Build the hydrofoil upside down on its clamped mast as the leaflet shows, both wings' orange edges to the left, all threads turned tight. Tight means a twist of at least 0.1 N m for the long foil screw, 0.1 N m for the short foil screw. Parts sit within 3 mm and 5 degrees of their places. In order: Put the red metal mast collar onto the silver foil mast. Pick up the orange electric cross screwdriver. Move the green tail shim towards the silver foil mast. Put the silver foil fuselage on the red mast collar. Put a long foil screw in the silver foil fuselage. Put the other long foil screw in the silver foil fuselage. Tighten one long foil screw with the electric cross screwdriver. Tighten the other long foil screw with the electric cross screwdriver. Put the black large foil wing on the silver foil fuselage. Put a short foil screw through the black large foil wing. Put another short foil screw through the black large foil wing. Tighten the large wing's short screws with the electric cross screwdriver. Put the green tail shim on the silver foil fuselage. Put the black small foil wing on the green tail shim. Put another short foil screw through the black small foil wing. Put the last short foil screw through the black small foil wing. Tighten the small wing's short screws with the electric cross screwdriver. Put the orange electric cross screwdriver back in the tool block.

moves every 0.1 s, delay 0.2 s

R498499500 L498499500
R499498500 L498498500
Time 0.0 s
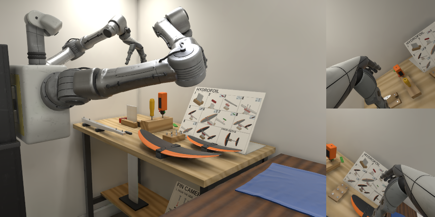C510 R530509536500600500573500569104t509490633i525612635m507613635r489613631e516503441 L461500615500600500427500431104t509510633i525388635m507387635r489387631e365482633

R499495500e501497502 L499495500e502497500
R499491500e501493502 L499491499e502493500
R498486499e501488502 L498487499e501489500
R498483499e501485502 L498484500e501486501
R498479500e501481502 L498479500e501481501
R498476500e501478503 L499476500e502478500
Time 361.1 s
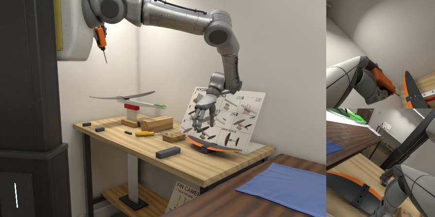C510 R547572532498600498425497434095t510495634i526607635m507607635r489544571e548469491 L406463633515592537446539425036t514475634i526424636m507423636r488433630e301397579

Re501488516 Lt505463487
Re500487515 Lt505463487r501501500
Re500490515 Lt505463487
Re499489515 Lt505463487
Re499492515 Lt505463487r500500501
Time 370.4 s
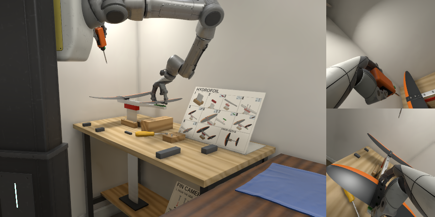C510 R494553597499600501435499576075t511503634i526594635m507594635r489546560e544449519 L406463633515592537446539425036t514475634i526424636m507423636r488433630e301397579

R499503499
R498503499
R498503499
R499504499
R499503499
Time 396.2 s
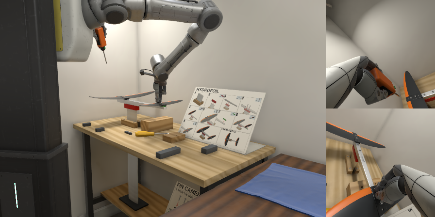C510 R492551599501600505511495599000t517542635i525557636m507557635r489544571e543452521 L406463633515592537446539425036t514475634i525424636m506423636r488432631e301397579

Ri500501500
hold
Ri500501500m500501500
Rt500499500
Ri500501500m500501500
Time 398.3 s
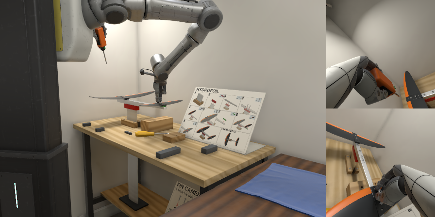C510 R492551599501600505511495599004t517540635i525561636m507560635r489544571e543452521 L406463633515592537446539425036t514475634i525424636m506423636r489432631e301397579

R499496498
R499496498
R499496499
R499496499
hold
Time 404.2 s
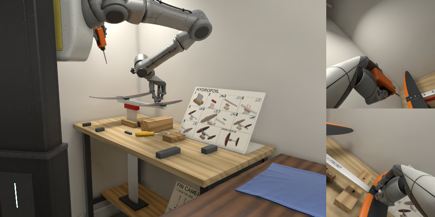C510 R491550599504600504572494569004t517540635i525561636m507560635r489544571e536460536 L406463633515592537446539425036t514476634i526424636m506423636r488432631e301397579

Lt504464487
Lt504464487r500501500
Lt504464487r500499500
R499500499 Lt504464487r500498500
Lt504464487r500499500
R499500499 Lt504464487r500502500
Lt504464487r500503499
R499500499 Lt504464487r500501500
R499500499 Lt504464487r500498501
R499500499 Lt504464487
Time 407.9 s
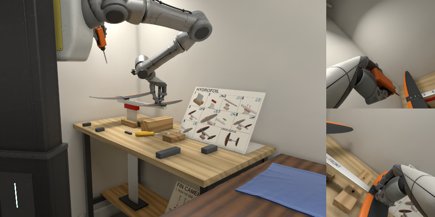C510 R491552599504600504572494569004t517540635i525561636m507560635r489544571e536461536 L406463633515592537446539425036t514476634i526424636m507423636r488432632e301397579

R500499499 Lt504464487r500501499
Lt504464487r500502499
Lt504464487r501503499
Lt504464487
Lt504464487r500501500
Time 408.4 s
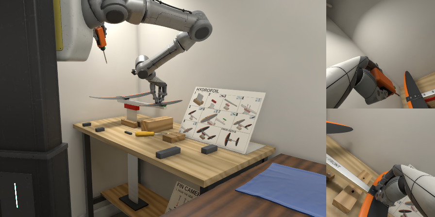C510 R492552599504600504572494569004t517540635i525561636m507560635r489544571e536461535 L406463633515592537446539425036t514476634i526424636m507423636r488431631e301397579

Lt504463487
Lt505463487
Lt505463487r500499500
Lt505464487
Lt505464487
Lt505464487r500502500
Lt505464487
Lt505464487r500501500
R499498499 Lt505463487r500497500
Lt505463487
Lt505464487r501500500
Lt505464487r501505499
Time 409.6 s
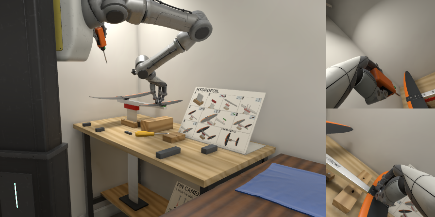C510 R492552599504600504572495569004t517540635i525561636m507560635r489544571e536461535 L406463633515592537446539425036t514476634i526424636m507423636r488431632e301397579

Lt505464487r500505499
Ri500501500m500501500 Lt505463487r500501500
Lt505463487r500497501
Lt505463487r500496501
Ri500501500m500501500 Lt505463487r500498500
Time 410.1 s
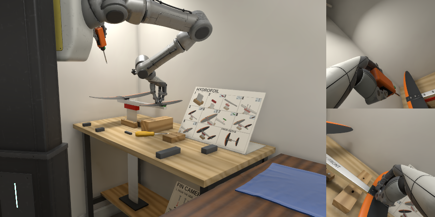C510 R492552599504600504572494569005t517540635i525562636m507561635r489544571e536461535 L406463633515592537446539425036t514476634i526424636m507423636r488432632e301397579

Lt505464487r500500499
Lt505464487r500503499
Ri500501500m500501500 Lt505464487r500504499
Lt505463487
Rm500501500 Lt505463487r500499500
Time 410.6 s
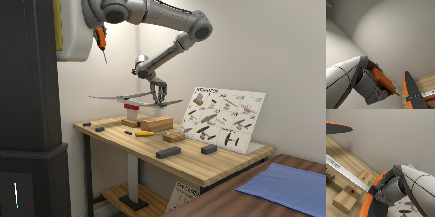C510 R492552599504600504572494569006t517540635i525563636m507562635r489544571e536461535 L406463633515592537446539425036t514476634i526424636m507423636r488432631e301397579

Lt505463486r500497501
Lt505463486
Lt505463487r500500501
Lt505464487r500501500
Lt505464487r500499500
Lt505463487r500497500e496513506
Lt505463487r500498500e492525511
Lt505464487r500502500e490532513
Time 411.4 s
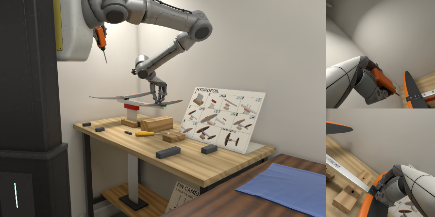C510 R492552599504600504572494569007t517540635i525563636m507563635r489544571e536461535 L406463633515592537446539425036t514475634i526424636m507423636r488431632e301398580

R499499500 Lt505464487r500505499e491533513
Ri500499500m500499500 Lt505464487r500503499e492534512
Rt499496500i500502499m500503500 L506501495500500500500t505463487r500497501e502527513
Rt499493500i500505500m500506500 L517506490498500501500t505463487r500495501
R501491497t499493500i500506500m500507500 L533512485496501502500t505463487r500497501
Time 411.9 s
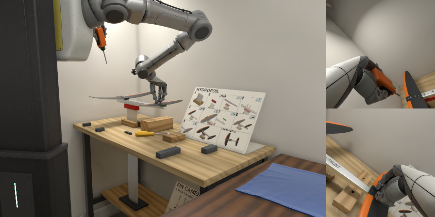C510 R492552599504600504572494569007t517540635i525563636m507562635r489544571e536461535 L406463633515592537446539425036t514475634i526424636m507423636r488433631e297413586

R503479493500498501500 L545518480495501502500t505464487r500502499
R511471480500493501500 L553522476494501503500t504464487r501505498e557504519
R522471463499487501500 L556522474494501503500t505464487r501503499e563503516
R530475448499483501500 L557522473494501503500t505463487e565505512
R533479441499481501500 L557522472494501503500t505463487i498520494e565510509
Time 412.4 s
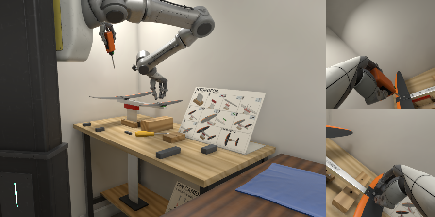C510 R495544594503600504568495574021t516532635i525569636m507570635r489544571e542452524 L426473625511595528444530423036t514476634i526424636m507423636r488432631e321415595

R534487438499480501500 L556523473494502503500t505463487r500499500e565511504
R534494439499480501500 L555523475494502503500t505463487e564512500
R534498439498480501500 L555524476493501502500t505463487r500501500e563514496
R535499439498480501500 L556524476493501502500t505463487r500502500e563516492
R533499443499482501500 L553522476494501502500t505463487e559518489
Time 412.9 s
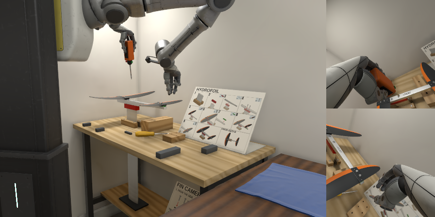C510 R512537566501600503539496592021t515532635i525569636m507570635r489544571e548432483 L456486611506598516441517421036t514475634i527424636m507423636r488431631e354420597

R529500448499484501500 L549519478495501502500t505463487r500499500e554517486
R523500455498486501500 L544518480495501501500t505463487r500497501e549516484
R518501465497489501500 L540516483496501501500t505463487r500498500
R513500475498492501500 L536515484496501501500t505463487r500501500
R509501482498495501500 L532512486496501501500t505463487
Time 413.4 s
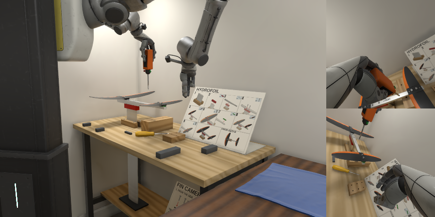C510 R526536543501600503514497599021t515532635i525569636m507570635r489544571e541419464 L480497601501600506439505421036t514475634i527424636m507423636r488431631e376427591

R505501489 L527510488t505463487
L518506491499500500500t506463487r500499500
R497499500499500500500 L508502496t506463487r500498500
L500498500500500499500t506463487r500499500
Lt506463487r500502500
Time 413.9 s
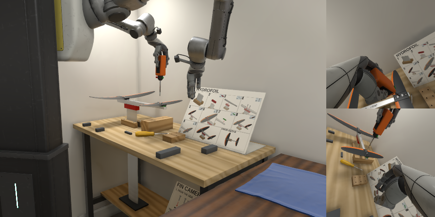C510 R531537534500600501506499600021t515532635i525569636m507570635r489544571e538421454 L497504594498600500438499421036t514475634i527424636m507423636r488431631e393434583

Lt506463487r500503499
Lt506463487r500501500
Lt506463486r500498501
R498499499 Lt506463486
L499499499t506463487r500497500
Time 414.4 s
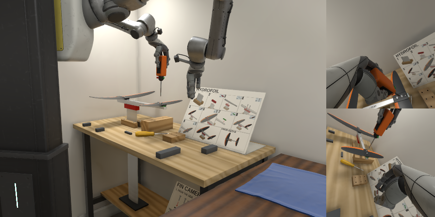C510 R531537535500600500506500600021t515532635i525569636m507570635r489544571e538420455 L497504594499600500438499421036t514475634i527424636m507423636r488432631e392434583

Rt499496500i500504500m500503500 L499505500
Rt499493500i500507500m500507500 L501512500t506463487r500501500e507508496
Rt498490500i500510500m500510500 L501515499t506463487r501506498e507510496
Rt498489500i500511500m500511500 L500514499t506463487e506510497
Rt498489500i500511500m500510500 L499510499t506463487r500501500
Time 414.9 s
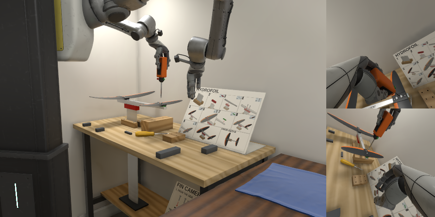C510 R531537535500600500506500600028t515529635i525573636m507573635r489544571e538420455 L497507594499600500438499421036t514475634i527424636m507423636r488430632e393436583

Rt498489499i500510500m500510500 L499506499
Rt498490499i500510500m500510500 L498504499
Rt499490500i500509500m500510500 L498504499t506463486i497520494r500497501
Rt499494500 L498504499
L498505498
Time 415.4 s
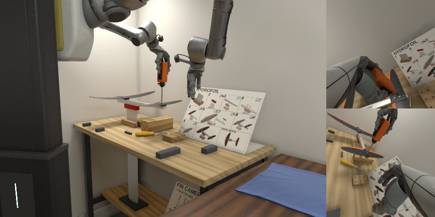C510 R531537535500600500506500600062t512512634i525590636m507590635r489544571e539420455 L498513595499600500438499421036t514475634i527424636m507423636r488433631e394439583

L498506499t506463487r500500499
L498507499
L498508499t506464487r500502499
L498508499t506463487r500503499
L498508499
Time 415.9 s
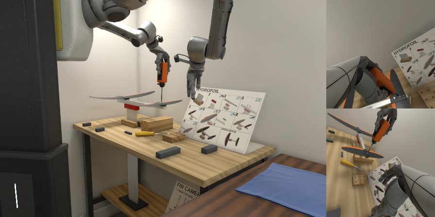C510 R531537534500600500506500600074t511506634i525596636m507597635r489544571e539421455 L498513594500600500438500421035t514475634i526424636m507423635r488431631e394440583

L498509499
hold
L498509499t504464487i497521493m499514496r500503499
L498510499t504464487
Lt504464488r500502500
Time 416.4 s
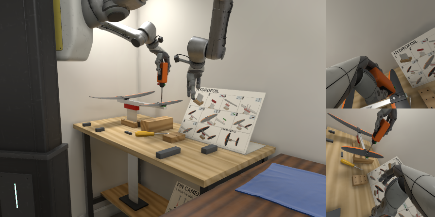C510 R531537534500600500506500600074t511506634i525596636m507597635r489544571e539421456 L498513594500600500438500421035t514475634i526424636m507423635r488433630e395441583

Lt504464488i497521494r501500500
Lt504464488r501499501
Lt504464488r500498501
Lt504464488
Lt504464488r500498500
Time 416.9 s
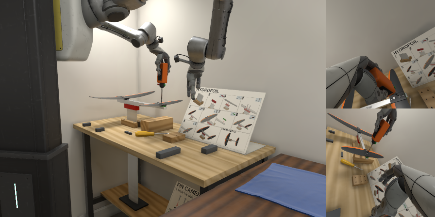C510 R531537534500600500506500600074t511506634i525596636m507597635r489544571e539421456 L498514595499600500438500421035t514475634i526424635m507423635r489434631e395441583

Lt504464488
Lt504464488r500499500
Lt504464488r500501500
Lt504464488
Lt504464488
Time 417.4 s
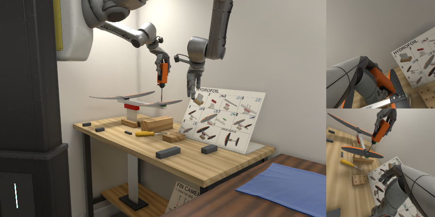C510 R531537534500600500506500600074t511506634i525596636m507597635r489544571e539421455 L498514595499600500438500421035t514475634i526424635m507423635r488433630e395441583

Lt504464488r500498501
Lt504464488
Lt504464488
Lt504464488r500498500
Lt504464488r500497501
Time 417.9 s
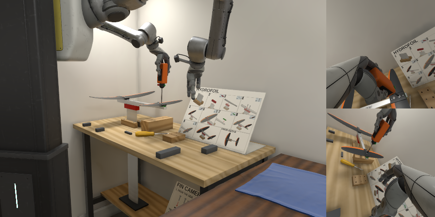C510 R531537534500600500506500600074t511506634i525596636m507597635r489544571e539421455 L498514595499600500438500421036t514475634i525423635m507423635r488434631e395441583

Lt504464487
R498499502 Lt504464487r501497501
R497499503 L498507500t503464487r501497501
Lt503464488
Lt503465488
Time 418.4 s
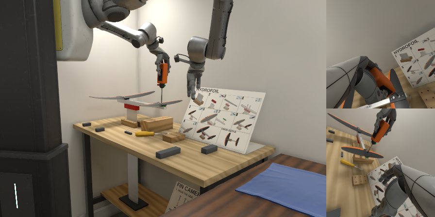C510 R531537535500600500506500600074t511506634i525596636m507597635r489544571e539420456 L498514594500600500440500420036t514475634i525423635m506423635r488434631e395441582

Lt503465488
Lt503465488
L498506499t503465488
Lt503465488
L498505499499501500500t503465488
L497504499499500500500t503465488
L497503498500500501500t503465488
L498502498500500501500t503465488
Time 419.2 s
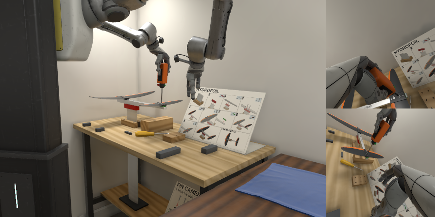C510 R531537535500600500506500600074t511506634i525596636m507597635r489544571e539420456 L498514595500600500440500420036t514475634i525423636m506423635r488434631e395441582

L498501498500499500500t503465488
Lt503465488
L497500498500499500500t503465488r500498500
L497499499t503465488
L498498499500499500500t503465488r500499500
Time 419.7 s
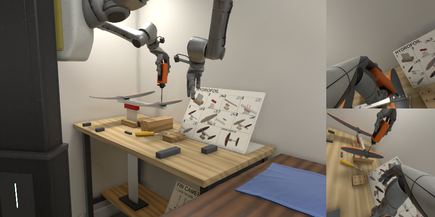C510 R531537535500600500506500600074t511506634i525596636m507597635r489544571e539420456 L498514595500600500443499418036t514475634i525423636m507423636r489433631e396441582

L498496499500499500500t503465488r500501500
L498494499500499500500t503465488
L498490499t503465488
L496487501500501500500t503465488r500498500
L492487505500503500500t503465488
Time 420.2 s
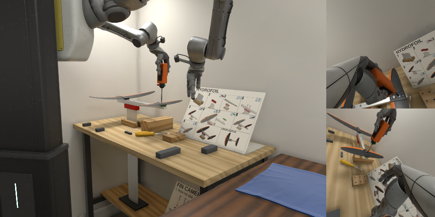C510 R531537535500600500506500600074t511506634i525596636m507597635r489544571e539420456 L498514595499600499445499417036t514475634i526423636m507423636r488433631e396441582

L490491509500505500500t503465488r500499500e491495506
L489498511500506500500t503465488r500502499e492497506
L491504509500505500500t503465488r500503499
L494505504t503465488
L497504500500501500500t503465488r500501500
